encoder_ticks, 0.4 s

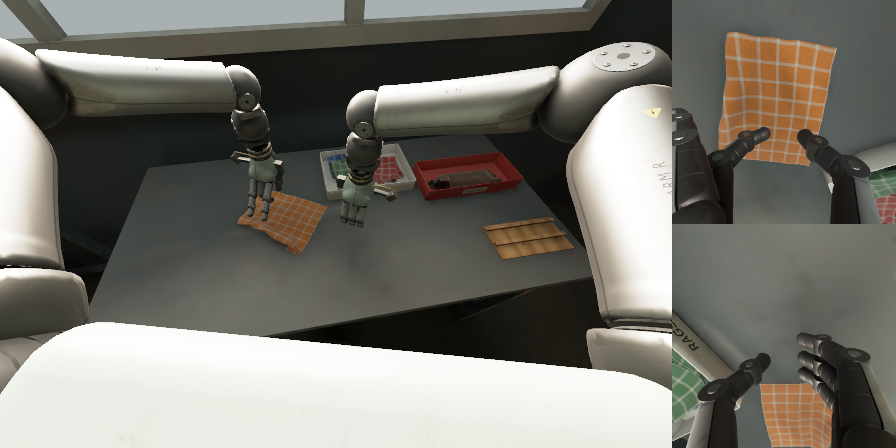R joints 103 10 -112 92 -70 12 5, 521 -18 913, 0 0 -100, -97 24 0, 30, tips 0 -25 145, 23 23 147, 0 23 147, -23 23 147. L joints 108 35 -120 92 -69 13 -48, 574 236 922, 0 0 -100, 97 -24 0, 30, tips 0 25 145, 23 -101 131, 0 -23 147, -23 -102 129. Torso joints 729. Base. Head 5 56. Camera 127 7 1443, 55 5 -83, 9 -100 0
3218,2167,779,3095,1248,2184,2107,30,0,-25,145,23,23,147,0,23,147,-23,23,147,3272,2447,682,3096,1258,2200,1503,30,0,25,145,23,-101,131,0,-23,147,-23,-102,129,729,0,0,2048,2104,2686

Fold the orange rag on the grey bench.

3199,2027,763,2905,1253,2232,2074,30,0,-25,145,23,23,147,0,23,147,-23,23,147,3257,2447,654,2995,1275,2223,1405,31,0,25,145,23,-104,128,0,-24,147,-23,-103,130,729,0,0,2048,2104,2686
